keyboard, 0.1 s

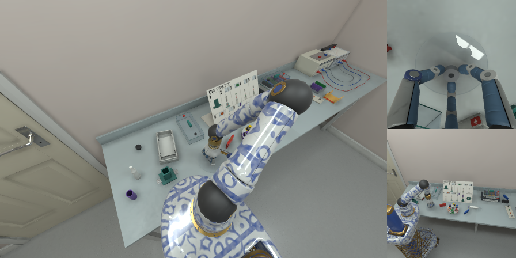R 103 777 400, 1 100 1, -85 1 -52, 33, tips 0 -24 146, 21 12 146, -22 12 146. Base. Camera 1597, 0 78 62, 100 0 0

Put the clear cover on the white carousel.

> f1 x6 thumb 0 3 1 index -1 -1 1 middle 2 -1 0
